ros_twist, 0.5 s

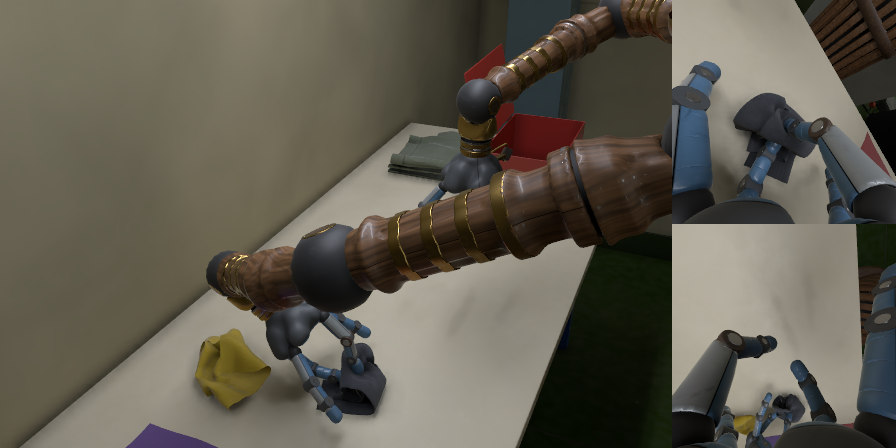R 481 -289 179, 0 1 -100, -44 90 1, 35, tips 0 -27 179, 143 0 160, 0 27 179, -143 0 161. L 590 53 46, -74 -17 -65, -63 -15 76, 5, tips 0 12 179, 116 0 177, -1 -14 176, -116 0 177. Base. Camera 136 910 870, 42 -77 -47, -89 -46 -4

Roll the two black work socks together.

right_twist: {linear: {x: 0.000, y: 0.000, z: 0.000}, angular: {x: 0.00, y: 0.00, z: 0.00}}
right_gripper: {position: 0.035}
right_thumb: {thumb_x: 0.000, thumb_y: 0.000, thumb_z: 0.000}
right_index: {index_x: 0.000, index_y: 0.000, index_z: 0.000}
right_middle: {middle_x: 0.000, middle_y: 0.000, middle_z: 0.000}
right_ring: {ring_x: 0.000, ring_y: 0.000, ring_z: 0.000}
left_twist: {linear: {x: 0.014, y: 0.003, z: 0.033}, angular: {x: 0.03, y: -0.17, z: 0.00}}
left_gripper: {position: 0.033}
left_thumb: {thumb_x: 0.000, thumb_y: 0.078, thumb_z: 0.028}
left_index: {index_x: 0.051, index_y: 0.000, index_z: -0.031}
left_middle: {middle_x: 0.001, middle_y: -0.080, middle_z: 0.040}
left_ring: {ring_x: -0.053, ring_y: 0.000, ring_z: -0.033}
cmd_vel: {linear: {x: 0.000, y: 0.000}, angular: {z: 0.000}}
